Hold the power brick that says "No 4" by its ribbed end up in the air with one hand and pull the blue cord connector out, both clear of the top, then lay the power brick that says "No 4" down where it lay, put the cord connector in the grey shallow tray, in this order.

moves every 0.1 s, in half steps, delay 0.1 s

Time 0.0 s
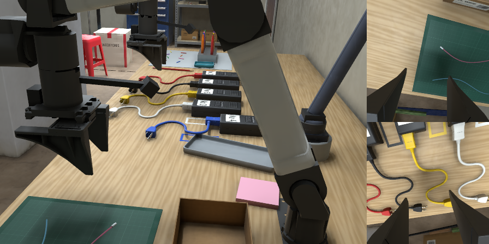C523 R483573526500600498487498401075 L465574380500600502489502401075

hold
R503500490501502507500 L497498501500508504500
R507500477504506515500 L496494505499520511500
R525500459505510522500 L496490507499532515500
R547496441507510528500 L499486511498540519500
R566492423509510531500 L503480517498548521500
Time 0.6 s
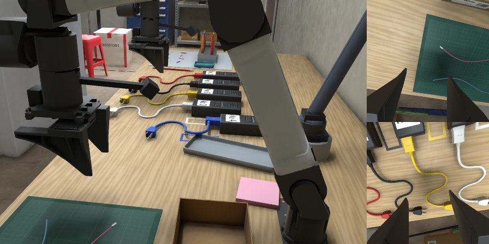C523 R485575524500600498486498401075 L465575381500600502484502401075

R581496415507512530500 L506474521500554522500
R592504411507514528500 L508476524503556521500
R597512411505516527500 L511480528506558521500
R599514410505518527500 L512482530506558519500
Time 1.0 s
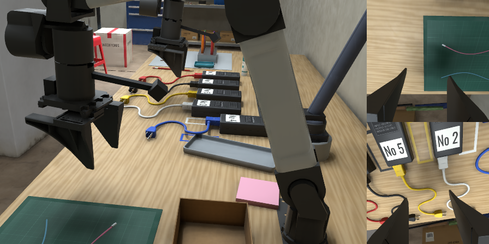C523 R500574511490600501486499401075 L467573384494600503464501407075

R599512410505520527500 L513482533509558518500
R602510414508522524500 L512480535509558518500
R612510421510524520500 L514480536511558519500
R614512426511526519500 L514480536511560519500
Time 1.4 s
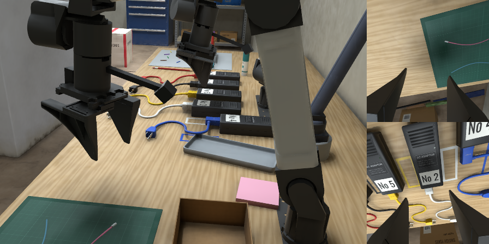C523 R519576495479598502487499401075 L470571388489599507440499420075

R616514430510528520500 L516480535512560517500
R615516429508526520500 L516482535512558517500
R608516424508524520500 L516482535513558515500
R595518419503520517500 L517484533511554514500
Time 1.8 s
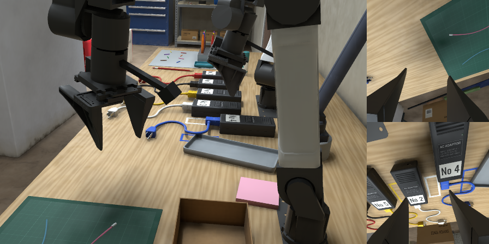C523 R537577480470596503489499401075 L473569392487598513422498437075

R582524418500518513500 L516484530512548512500
R564522420497512512500 L515486525510540512500
R546514424490508511500 L513488520509530509500
R524506436487506509500
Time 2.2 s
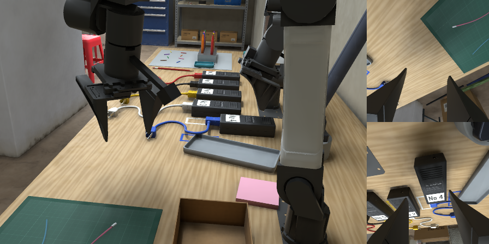C523 R551581470467594505489502401075 L476568395486597519412497452075

R508498451 L505494513
hold
hold
R493494474491502505500
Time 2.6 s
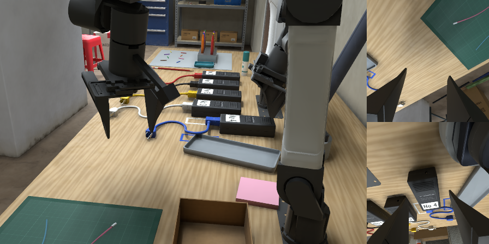C523 R555583465465594504488500401075 L477568395487597521409497458075

R495508482488498497500
R497524492488496488500
R493544496
R493560505493496488500
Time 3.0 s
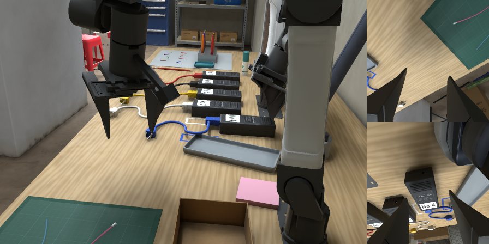C523 R554583464466594502487497401075 L477568395487597521409497458075

R491564505495494491500
R490562497496494494500
R492556498498496495500
R495550502500498496500
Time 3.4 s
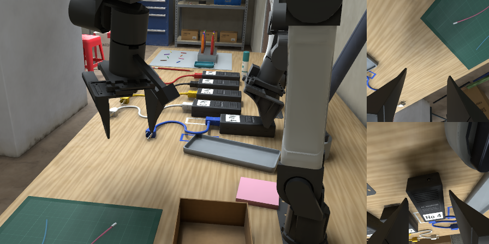C523 R553591467470595503487499401075 L477568395487597521409497458075

R498538504502498496500
hold
R501516498
R501512498499498497460
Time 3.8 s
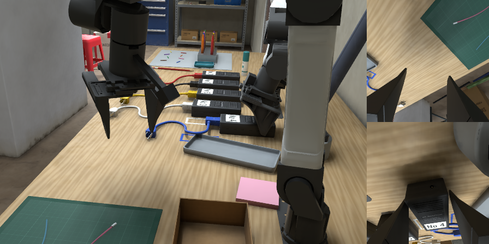C523 R552596468471596503487500401075 L477568395487597521409497458075

R502512501500498496460
R503512504502498496460
R502512501502498496490
R502512501502498496490
R502512501502498496490
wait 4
R503476512504498495500 L511492514506514505493
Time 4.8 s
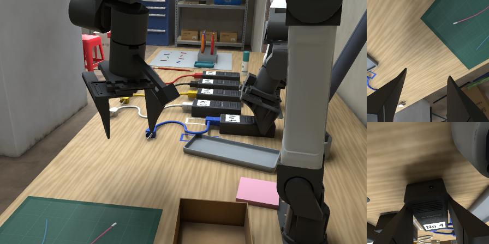C523 R552596467471596503487499401060 L477568395487597521409497458075

R504440520507496495500 L520490519507522504500
R501404521508492497500 L538488523509532500500
R495372511503486499500 L549484526508540497500
R481368489498474504500 L559482529509546495500
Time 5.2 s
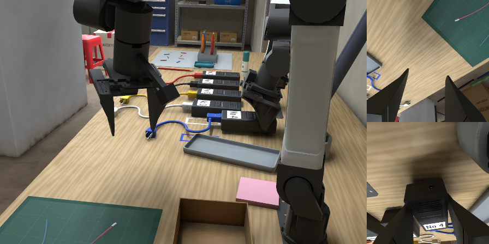C523 R552589469473596506489503401060 L479567398488596524406496467068

R468384475496462505500 L564480533511552496500
R457416461494454508500 L565480536512554497500
R448444448489446513500 L562478537514556498500
R445462444491444514500 L559474540513556500500
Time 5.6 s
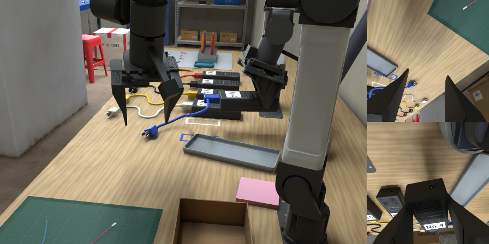C523 R549577464471596498502499400060 L484564402492595529401497485068

R442470441491442514500 L553470542515556501500
R439468434489442514500 L550464544517556502500
R436464431486442515500 L546458547518556504500
R436462431486440515500 L542458545520556505500
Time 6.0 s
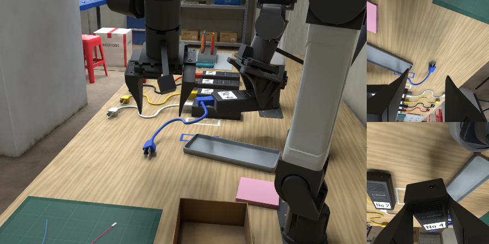C523 R543575461471596493527501404060 L491561408501593535401497511068

R437462434486440515500 L542458547522556506500
R438462436486442515500 L542464545521556503500
R438462436486442515500 L545472544520556501500
R436460435486442515500 L545482544519556498500
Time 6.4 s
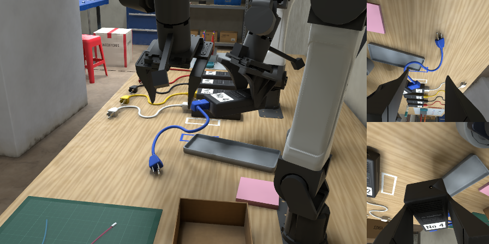C523 R538574457472595488547502412060 L495559413508591540405495531068

R437460434485444517500 L545490544516554494500
R438460432483448516500 L543494543514554494500
R442460436481454515500 L542496543514552494500
R448462441482464514500 L535498542512546493500
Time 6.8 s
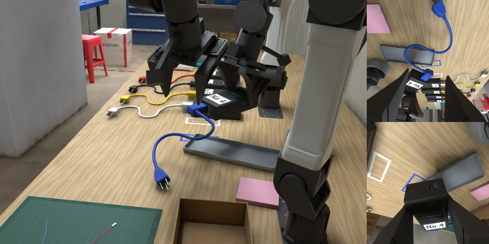C523 R533573454475595482566503425060 L500558418519589542415493552068

R453464446482474514500 L530500539512538495500
L522512537
L514522536
L508524529
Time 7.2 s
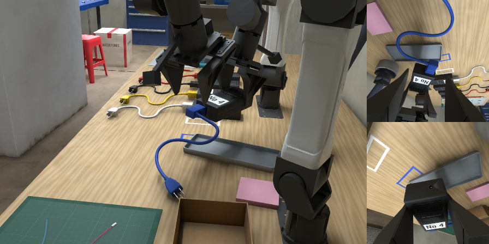C523 R530572452476595480574504432060 L504559423527587542424493565068

L503524521505506498500
hold
hold
L505510531513502502500
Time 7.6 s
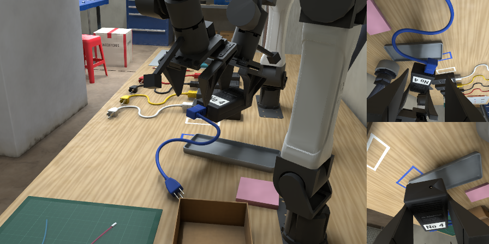C523 R530572452476595479575504434060 L505561425528586542425492566068

L512508548519502502500
L520516559523504502500
L524520561523504502500
L521522548
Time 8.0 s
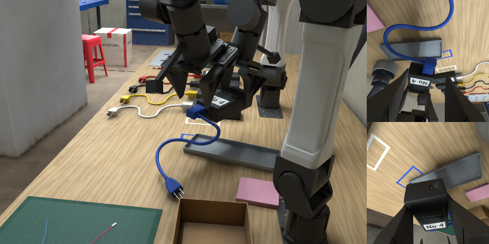C523 R530572452476595479575504434060 L507564430529584546427488568068

L515524534514502503500
L510526520509500500500
L509526513507500499460
L508518511504500500460
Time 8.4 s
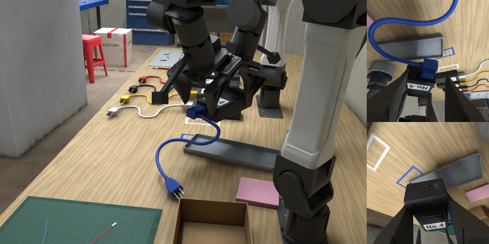C523 R530572452476595479575504434060 L509568432530583548428487568068

L507510508504500500460
L506502510504500500460
L505500509504500500472
hold
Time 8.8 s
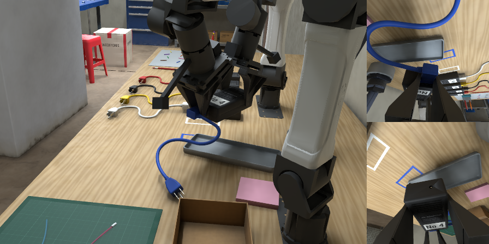C523 R530572452476595479575504434060 L509570432529583547428487568023

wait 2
R490476488491504505500 L491504491496494505500
R508484520504508497500 L476510475488490507500
R522490542513512491500 L464514460480484513500
R536492562521516484500 L455516447473478514500
R550494584530520479500 L447518434467472517500
R563496604539524475500 L439520419461466521500
R574496623549526468500 L430522406456462523500
R586494642556528463500 L423524393449458526500
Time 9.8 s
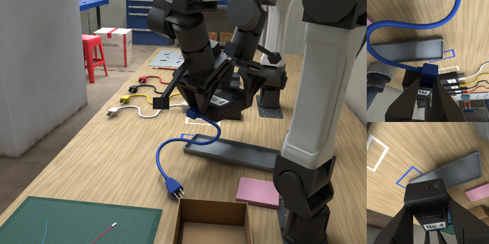C523 R530572452477595481574504432060 L508570432528584547426488566023

R594494646560518460500 L421524397450468529500
R599494648559508457500 L423522402452480534500
R605494649560496454500 L422522409455490538500
R609492651561486452500 L424522414457502542500
R614492654563476448500 L423522420460512545500
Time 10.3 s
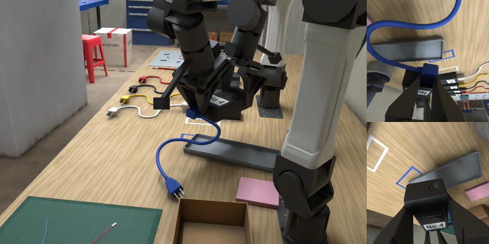C523 R530572453477595481574504433060 L508570432528584547426488566023

R616492654563470448500 L424520423462516546500
R614492654563482448500 L424522418459504542500
R611492652562496450500 L421522410457490539500
R605492654563506453500 L420522403454478535500
R603492655562518455500 L418522398451466532500
R598492655560528458500 L418524391448456530500
